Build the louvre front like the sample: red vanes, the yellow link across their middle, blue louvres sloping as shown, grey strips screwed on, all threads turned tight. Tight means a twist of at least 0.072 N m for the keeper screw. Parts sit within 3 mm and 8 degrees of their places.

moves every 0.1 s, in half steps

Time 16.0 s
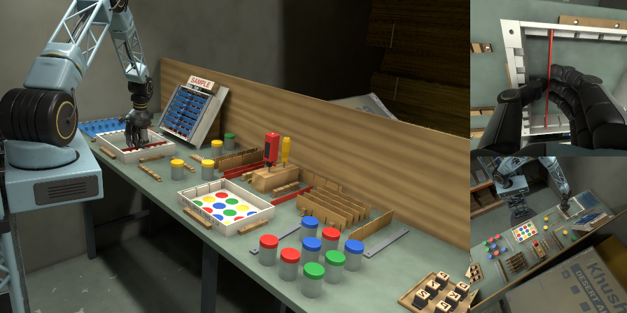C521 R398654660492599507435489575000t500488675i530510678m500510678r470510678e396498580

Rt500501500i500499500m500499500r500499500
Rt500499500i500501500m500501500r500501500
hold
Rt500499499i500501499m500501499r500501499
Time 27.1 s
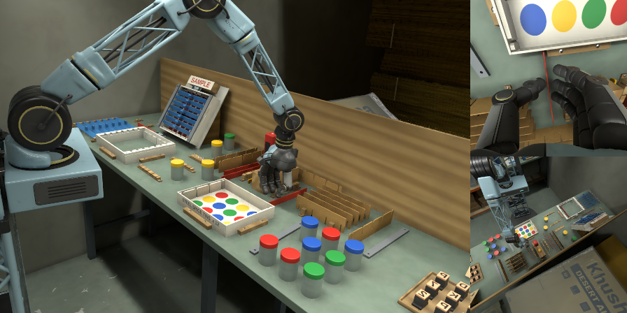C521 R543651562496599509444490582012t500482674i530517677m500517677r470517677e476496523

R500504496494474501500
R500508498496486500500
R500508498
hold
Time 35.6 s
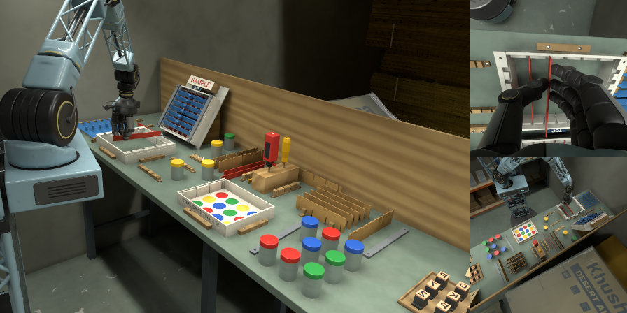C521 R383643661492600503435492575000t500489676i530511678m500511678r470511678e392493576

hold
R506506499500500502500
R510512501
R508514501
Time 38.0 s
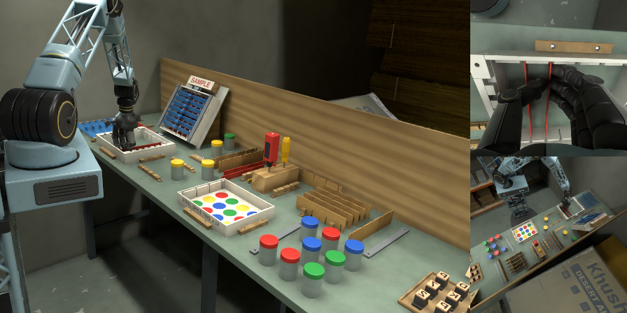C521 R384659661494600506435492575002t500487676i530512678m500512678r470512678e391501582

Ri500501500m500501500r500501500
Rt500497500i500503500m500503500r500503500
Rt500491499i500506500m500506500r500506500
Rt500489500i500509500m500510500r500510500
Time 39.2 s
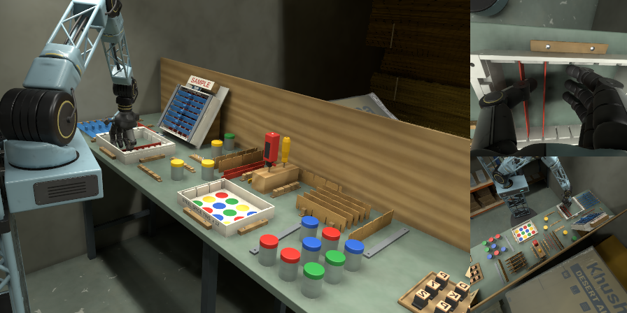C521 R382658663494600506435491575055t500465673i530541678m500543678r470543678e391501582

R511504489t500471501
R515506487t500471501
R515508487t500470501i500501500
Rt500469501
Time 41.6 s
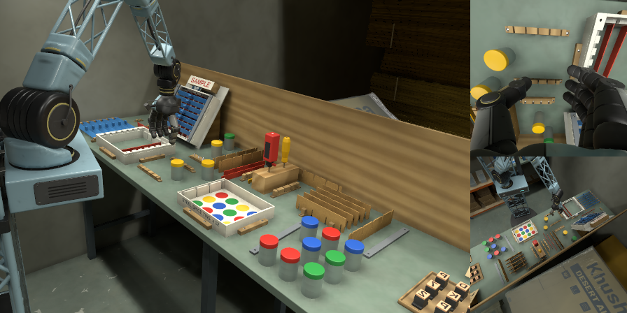C521 R436632633497600503434496575065t500455676i530543678m500543678r470543678e415477557

R600500447498500498500
R602500447498500498500
R601500445498500498500
R599500445498500496500
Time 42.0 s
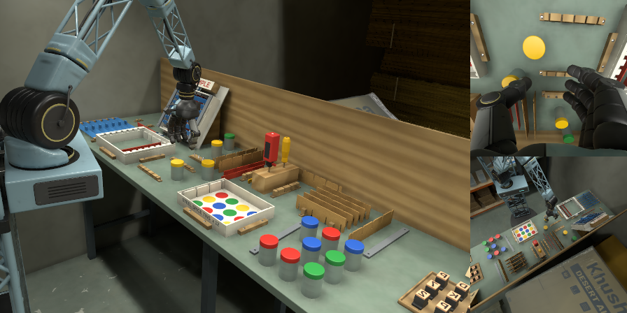C521 R457632622498600502434497575065t500455676i530543678m500543678r470543678e425476551

R602500447
R598502449498500498500
R580514457498500498500
R557530469498500498500
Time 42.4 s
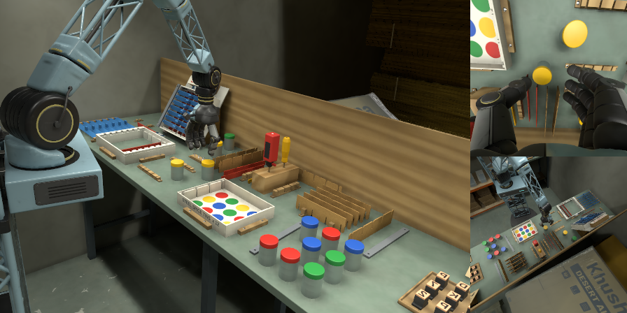C521 R476634612499600501434499575065t500455676i530543678m500543678r470543678e435477546

R529536485
R512532495e506518520
R500518500e497510514
hold
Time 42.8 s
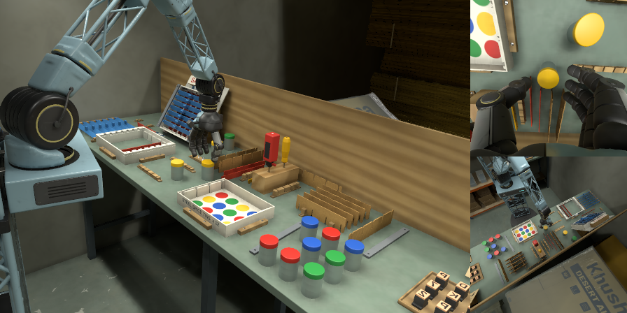C521 R478639611500600500434500575065t500455676i530543678m500543678r470543678e438481549

hold
hold
hold
R504514502
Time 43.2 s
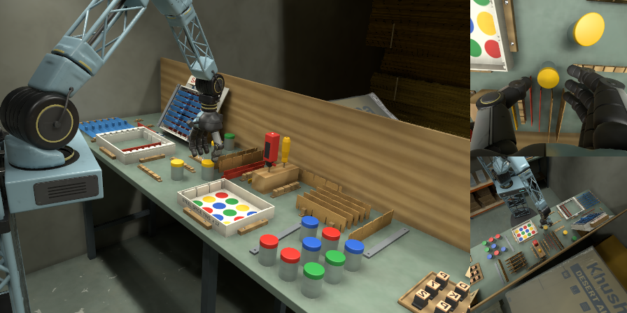C521 R478639611500600500434500575065t500455676i530543678m500543678r470543678e437481549

R508526501
R506534501
R502534502
R500530500
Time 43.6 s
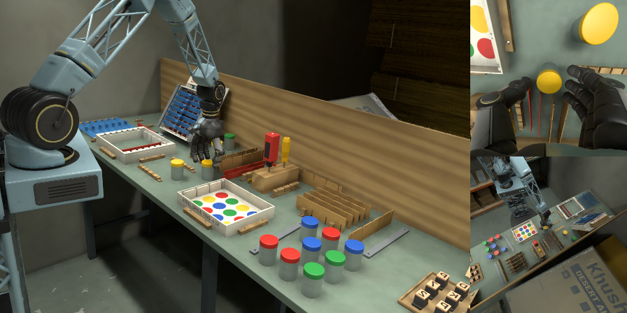C521 R479646611500600500434500575065t500455676i530543678m500543678r470543678e440485552

R500526500
R500516498
hold
R500500500
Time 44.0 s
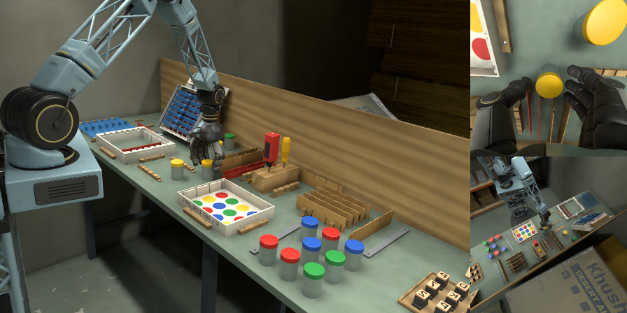C521 R479649611500600500434500575065t500455676i530543678m500543678r470543678e441487553

hold
Rt500502500i500498500m500498500r500498500
Rt500505500i500494500m500495500r500495500
Rt500509500i500491500m500492500r500491500
Rt500511500i500489500m500489500r500489500
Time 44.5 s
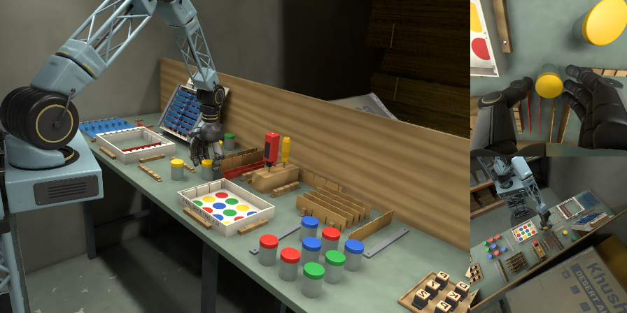C521 R479649611500600500434500575060t500457676i530540678m500540678r470540678e441487553

Rt500506500i500494500m500495500r500495500
Rt500506500i500496500m500495500r500495500
Rt500503499i500500499m500499500r500500499
Rt500505498i500498499m500497499r500499499
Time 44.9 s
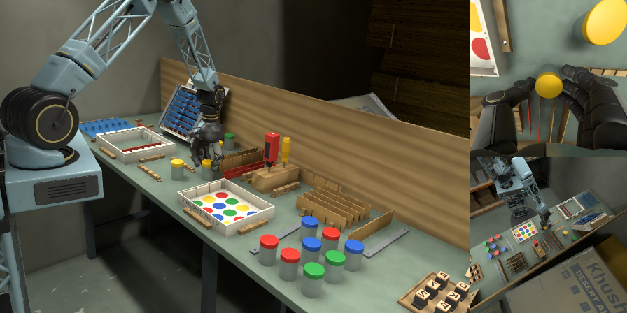C521 R479649611500600500434500575048t500464677i530532678m500535678r470532678e441487553

Rt500508497i500497499m500495498r500498499
Rt500507498
Rm500492499r500497500
hold
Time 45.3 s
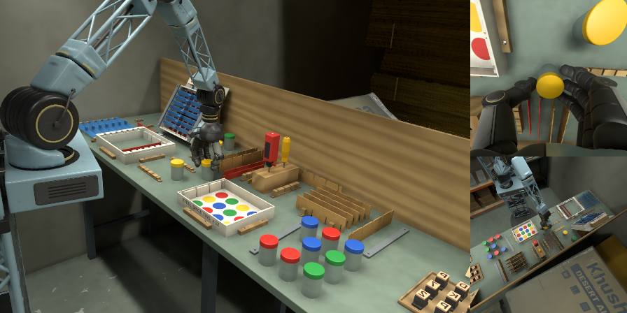C521 R479649611500600500434500575047t500466675i530529677m500536678r470530677e441487553

Ri500499500
Rt500506499i500498500
hold
R500498500
R498492500m500490498r500499500
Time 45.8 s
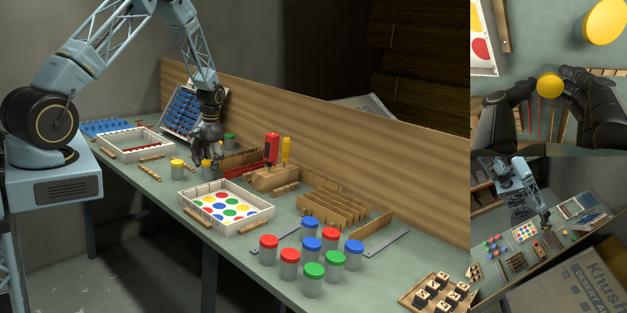C521 R479649611500600500434500575047t500467675i530527677m500536679r470529677e441487553

R496484502
R485486507
R475494514
R470500519498500500500
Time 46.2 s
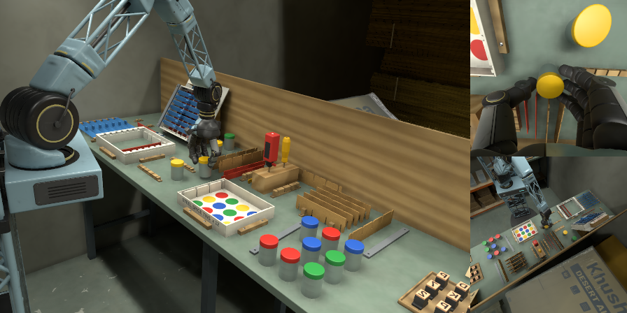C521 R476647613500600500434500575047t500466675i530527677m500536679r470528677e439485553

R470500521
R475502516
R483506510
R492508505
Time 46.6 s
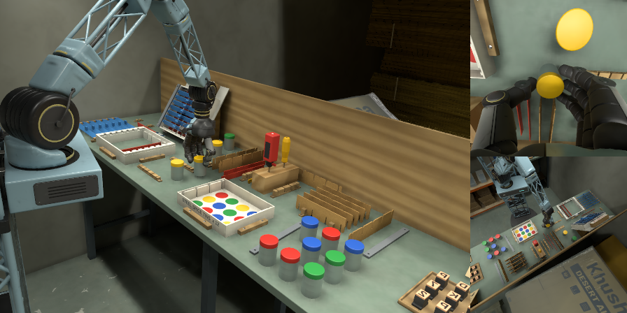C521 R471648617500600499434501575047t500466675i530527677m500536679r470528677e436486556

R498510500
hold
hold
hold
R500500500t500504499m500492498
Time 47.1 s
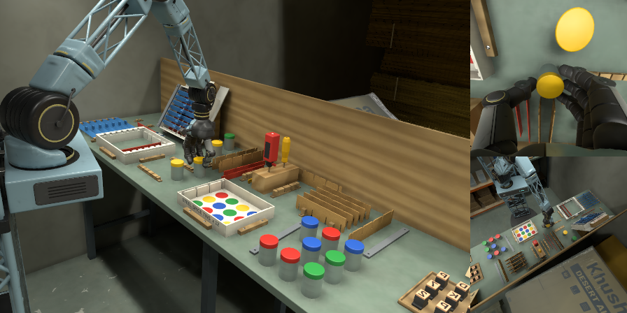C521 R471649617500600500434500575047t500466675i530527677m500536678r470528677e436487557

R500500500t500501500m500497500
Rt500499500m500501500
Ri500501500r500501500
Rt500499500i500502500m500501500r500502500
Rt500499500m500501500
Rt500497500i500504500m500503500r500504500
Rt500493500i500509500m500506499r500509500
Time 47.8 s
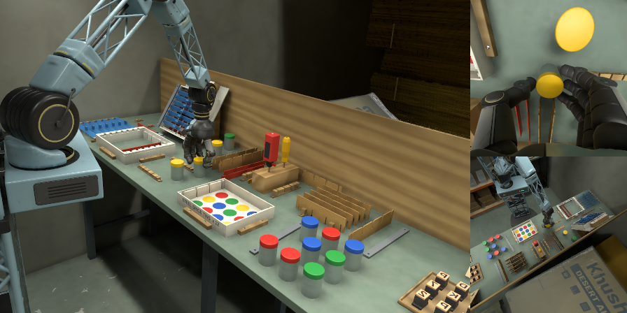C521 R471649617500600500434500575053t500464676i530530677m500539679r470531677e436487557

Rt500490500i500514500m500508499r500513500
Rt500490501i500513501m500508500r500513501
Rt500493500i500509501m500505500
Rm500501500
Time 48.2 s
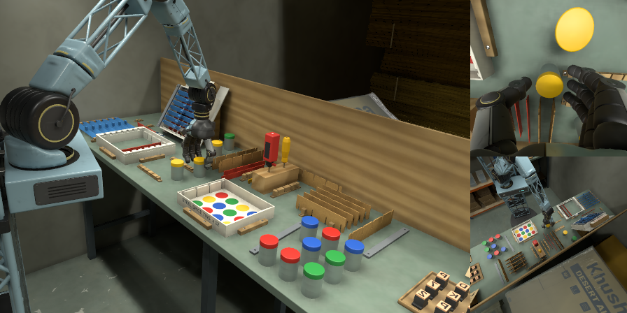C521 R471649617500600500434500575071t500454676i530544678m500547678r470545678e436487557

Rt500498500i500502500m500499500
Rm500498500
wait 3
R500498500
R500496500
R500484500
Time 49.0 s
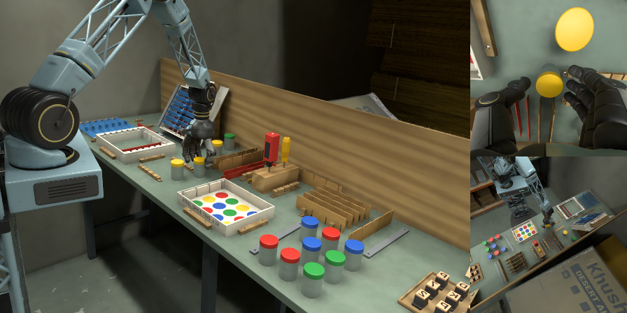C521 R471649617500600500434500575070t500453676i530545678m500546678r470545678e436487557

R502470500
R506446501502506500500
R517434507502514500500
R537450515502532498500e482486496
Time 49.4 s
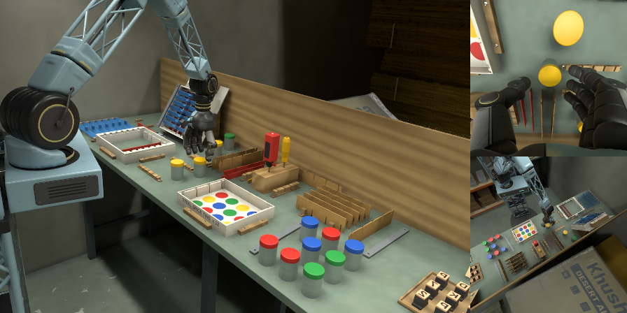C521 R473639617500600501438500578070t500453676i530545678m500546678r470545678e434481552

R557480525504548496500
R565496534506558495500
R567500532506560495500
R569500528506558495500
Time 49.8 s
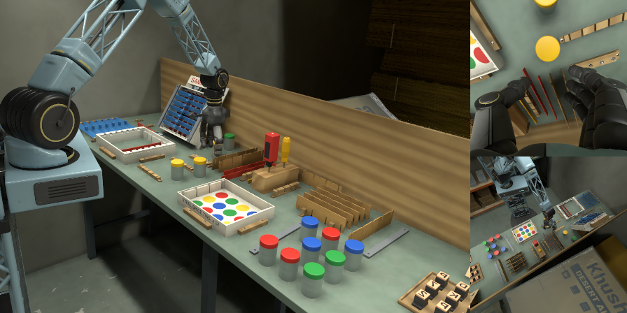C521 R486636623504600503473498596070t500453676i530545678m500546678r470545678e433485557

R567500530507558493500
R567500532507558493500
R567500532508558495500
R567502532510556495500
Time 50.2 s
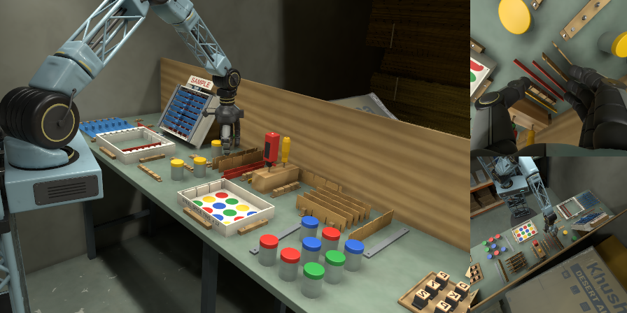C521 R500636630509599505516494599070t500453676i530545678m500546678r470545678e434492563

R567502530510556497500
R567498530512558497500
R569500530512558497500e503540530
R567502530512556497500e501544532
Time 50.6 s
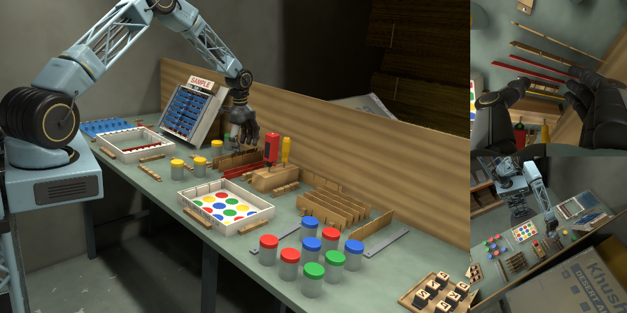C521 R515636637513599507555487582070t500453676i530545678m500546678r470545678e435500569

R565500530512556497500
R567500530514558497500
R565506528512554497500
R548532522508540497500
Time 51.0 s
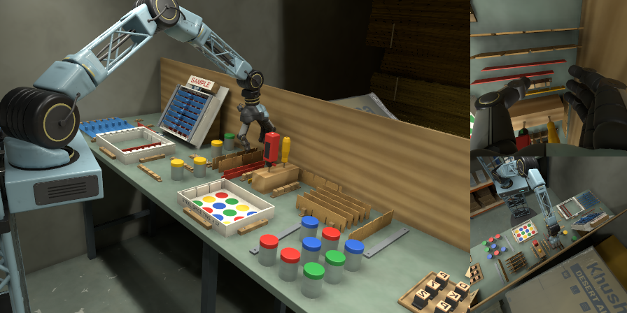C521 R529636643518598509584480551070t500453676i530545678m500546678r470545678e438511576

R527554514506524497500
R512554503
R504536500
R500518500
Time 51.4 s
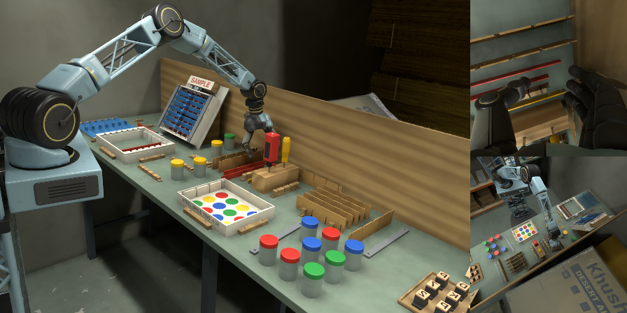C521 R533646645520598509588478541070t500453676i530545678m500546678r470545678e440520579

hold
hold
hold
hold
R494508501
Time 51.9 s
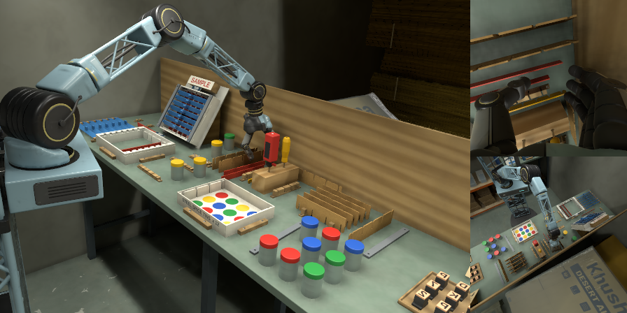C521 R533647645520598509588478542070t500453676i530545678m500546678r470545678e440520579

R490514501500502498500
R492518501
R496518500
R500518500
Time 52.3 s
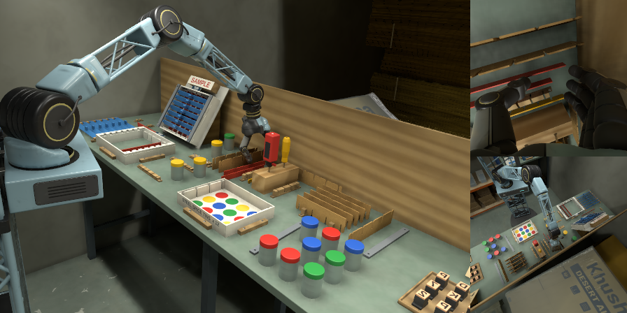C521 R532651646521597509588477541070t500453676i530545678m500546678r470545678e439521580

R500516500
R498514500
R500514498t500499500
R502516498502500500500
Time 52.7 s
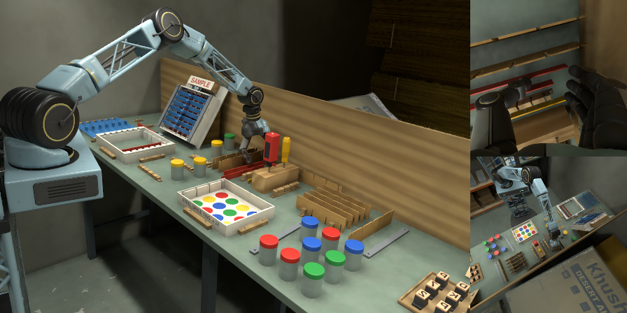C521 R531652645520597509588478541068t500454675i530545678m500546678r470545678e440523580

R502514500t500497501
hold
Rt500496501
R498514498t500496501
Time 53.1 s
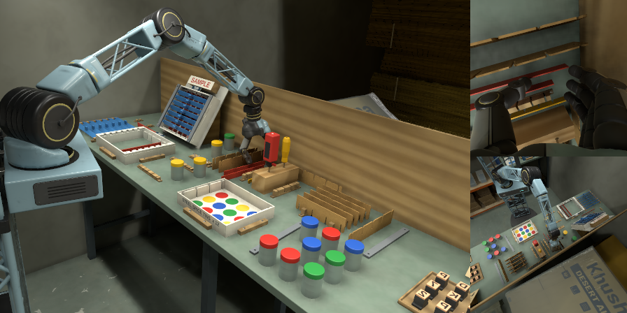C521 R532652645519598509589478541068t500454675i530545678m500546678r470545678e441523580

R489514491t500495501
R478514480
R463512467t500493502
R454512458t500492502
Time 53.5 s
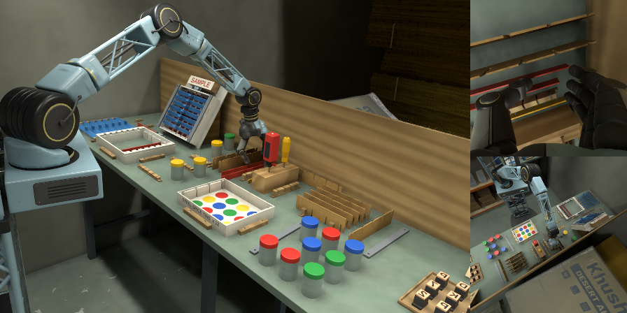C521 R528653642520598510589478541066t500457675i530545678m500546678r470545678e438518579

R447512453t500490502
R445514451t500489502e465458493
R445514451t500488502
R445514451t500487502
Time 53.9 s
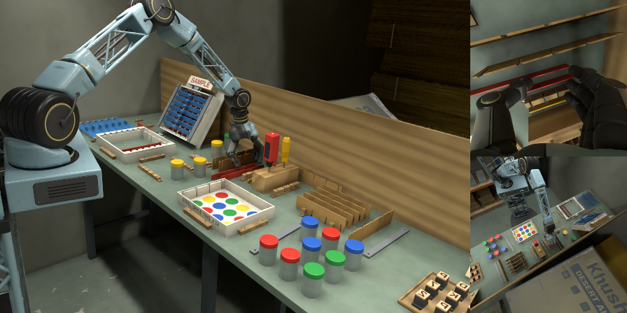C521 R517652632520597510589477540066t500457675i530545678m500546678r470545678e432508576

R445514451t500486502
R445514451t500485501
R445516453t500484501
R445516451
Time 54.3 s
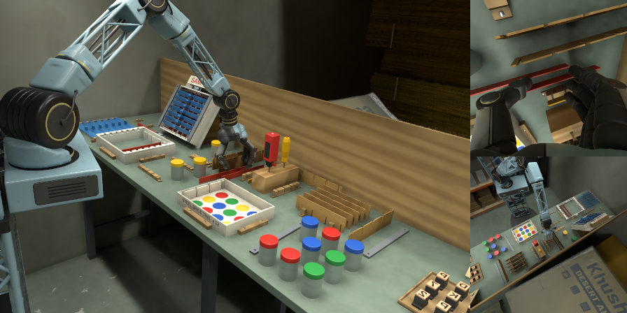C521 R507652623520597510589477540068t500455676i530545678m500546678r470545678e428499572

R445516451t500484501
R445516451
R445516451t500485501
R445516451t500485501
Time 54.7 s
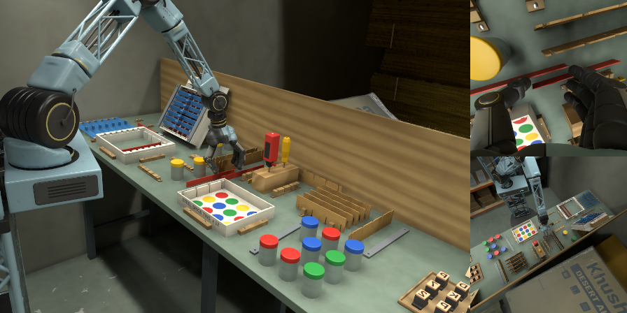C521 R496652613520598510589478540070t500453676i530545678m500546678r470545678e424492568

R445516451t500485501
R445516451
R445516451
R445516451
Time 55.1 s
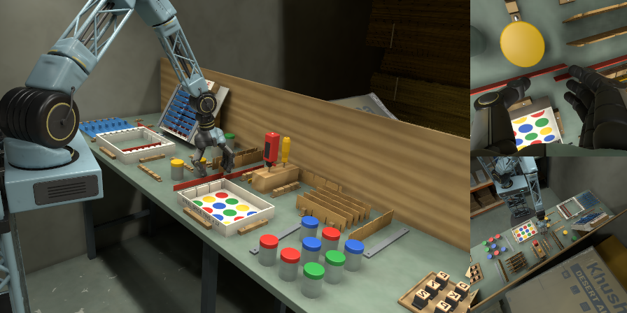C521 R485652604520598510589478540070t500452676i530545678m500546678r470545678e422486564

R445516451
R447516453
R458516462
R469516473
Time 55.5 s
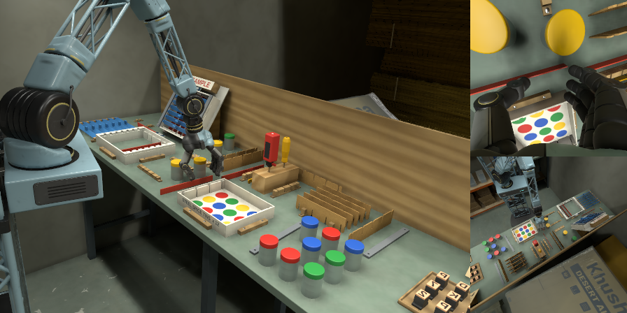C521 R476652595519598509589478540071t500451676i530545678m500546678r470545678e419481559

R482516484t500488501
hold
Rt500491501
Rt500493501
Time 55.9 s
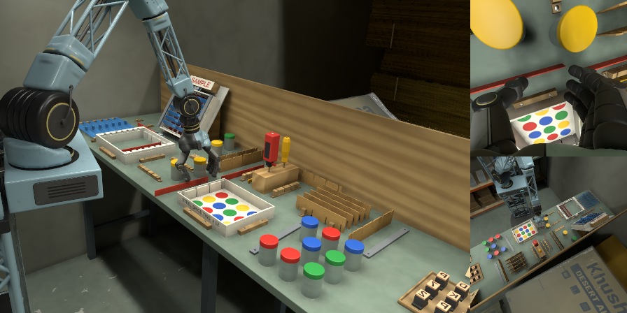C521 R473652593518598509589480541075t500448676i530545678m500546678r470545678e419480559

Rt500495501
Rt500496501
Rt500497501i500498500m500498500r500498500
Rt500503500i500495500m500495500r500495500
Rt500507500i500491500m500491500r500491500
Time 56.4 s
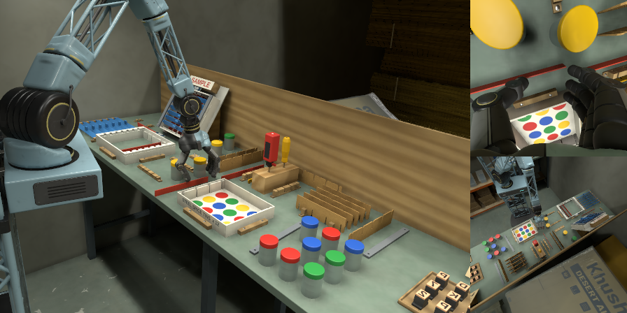C521 R473652593518598508589480541071t500449675i530543678m500543678r470543678e419480559

Rt500511500i500489500m500489500r500489500
Rt500512501i500488500m500488500r500488500
Rt500511501i500488500m500488500r500488500
Rt500509501i500488500m500488500r500488500
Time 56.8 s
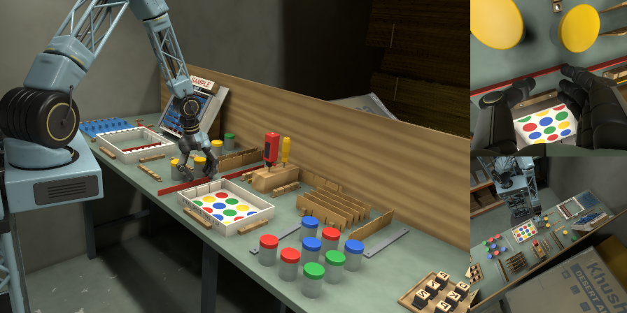C521 R473653593519598509589479541046t500462675i530531678m500531678r470530678e419481559

Rt500509501i500488500m500488500r500489500
Rt500509501i500494500m500494500r500495500
Rt500509501i500495500m500494500r500494500
Rt500498501i500498500m500498500r500498500
